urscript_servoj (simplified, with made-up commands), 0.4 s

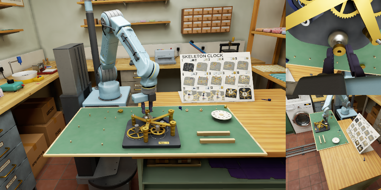R joints 65 33 13 102 -24 53 4, 344 -419 83, 0 0 -100, -91 -42 0, 24. Torso joints 524. Base. Camera 364 -1211 482, -6 92 -38, 100 4 -5
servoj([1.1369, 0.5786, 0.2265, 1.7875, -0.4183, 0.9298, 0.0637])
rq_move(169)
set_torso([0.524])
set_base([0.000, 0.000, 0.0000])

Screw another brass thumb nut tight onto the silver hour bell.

servoj([0.9565, 0.5964, -0.0475, 1.7416, -0.2128, 0.9459, 0.8271])
rq_move(255)
